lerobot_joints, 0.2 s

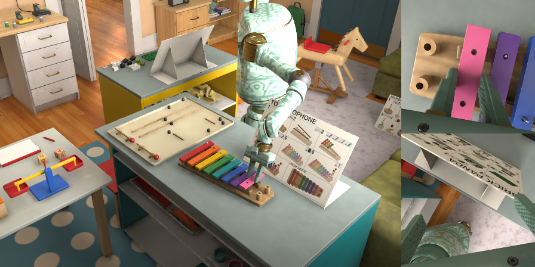R joints 58 126 -19 138 -85 86 -174, 327 -363 382, 41 -2 -91, -2 -100 1, 110. L joints 105 130 -110 75 -105 62 -23, 91 817 73, 22 27 -94, 76 -65 -1, 27. Torso joints 287. Base. Camera 196 2119 1127, 6 -83 -55, -100 -8 0
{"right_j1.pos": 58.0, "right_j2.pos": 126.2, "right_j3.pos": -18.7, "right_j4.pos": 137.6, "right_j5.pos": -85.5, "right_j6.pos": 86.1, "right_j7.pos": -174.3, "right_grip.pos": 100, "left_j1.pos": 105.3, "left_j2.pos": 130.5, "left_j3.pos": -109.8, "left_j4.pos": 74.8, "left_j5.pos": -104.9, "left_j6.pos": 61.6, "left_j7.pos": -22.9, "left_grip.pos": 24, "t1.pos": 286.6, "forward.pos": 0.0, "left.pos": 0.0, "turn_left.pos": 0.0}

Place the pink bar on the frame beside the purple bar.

{"right_j1.pos": 58.3, "right_j2.pos": 126.3, "right_j3.pos": -18.7, "right_j4.pos": 137.6, "right_j5.pos": -85.4, "right_j6.pos": 86.1, "right_j7.pos": -174.3, "right_grip.pos": 100, "left_j1.pos": 106.8, "left_j2.pos": 130.2, "left_j3.pos": -112.1, "left_j4.pos": 73.9, "left_j5.pos": -104.6, "left_j6.pos": 60.0, "left_j7.pos": -22.8, "left_grip.pos": 0, "t1.pos": 286.6, "forward.pos": -0.1, "left.pos": -0.2, "turn_left.pos": 0.0}
